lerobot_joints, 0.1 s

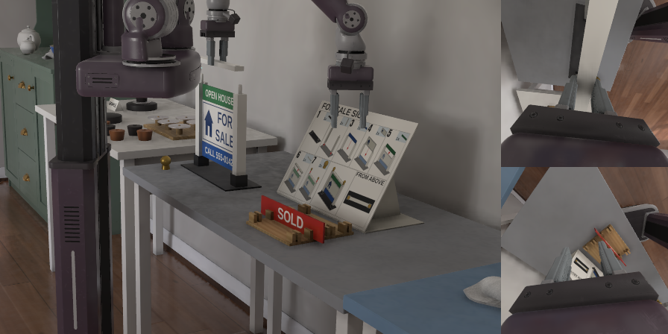R joints 9 22 53 57 0 48 -99, 505 -258 304, 1 0 -100, -100 0 -1, 51. L joints 67 -2 35 116 -1 32 51, 168 446 361, -1 -1 -100, -88 -47 1, 29. Torso joints 842. Base. Camera 327 -1978 602, -2 97 -23, 100 2 2
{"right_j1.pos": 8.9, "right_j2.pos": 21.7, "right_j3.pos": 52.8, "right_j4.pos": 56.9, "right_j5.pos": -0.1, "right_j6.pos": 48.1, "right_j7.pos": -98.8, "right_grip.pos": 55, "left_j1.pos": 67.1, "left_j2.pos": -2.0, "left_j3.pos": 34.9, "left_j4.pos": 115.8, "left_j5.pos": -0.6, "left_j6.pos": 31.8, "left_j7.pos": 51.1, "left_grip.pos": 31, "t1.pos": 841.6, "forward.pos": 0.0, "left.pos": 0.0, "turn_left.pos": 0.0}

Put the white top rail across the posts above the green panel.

{"right_j1.pos": 9.0, "right_j2.pos": 21.6, "right_j3.pos": 52.8, "right_j4.pos": 57.0, "right_j5.pos": -0.1, "right_j6.pos": 48.2, "right_j7.pos": -98.9, "right_grip.pos": 55, "left_j1.pos": 65.8, "left_j2.pos": 0.7, "left_j3.pos": 36.5, "left_j4.pos": 114.6, "left_j5.pos": 0.4, "left_j6.pos": 29.1, "left_j7.pos": 51.7, "left_grip.pos": 20, "t1.pos": 841.4, "forward.pos": 0.1, "left.pos": 0.2, "turn_left.pos": 0.0}
